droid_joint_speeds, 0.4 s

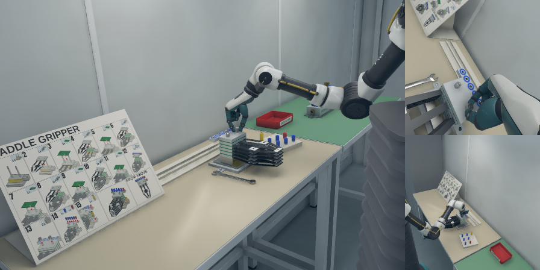R joints 17 30 96 31 -75 0, 521 -389 979, 0 0 -100, 100 5 0, 1, tips 14 35 124, 16 57 125, 6 44 66, -10 40 59, -21 40 53. Torso joints 463. Base. Camera 383 853 1394, 20 -92 -33, -98 -19 -7

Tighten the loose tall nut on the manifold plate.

[0.27, -0.66, -0.36, -1.73, -0.48, 1.75, 1.00, 0.000, 0.000, 0.000, 0.000, 0.000, 0.000, 0.000, 0.000, -0.004, 0.000, 0.000, -0.003, 0.000, 0.001, -0.003, 0.000, 0.000, 0.000, 0.000]
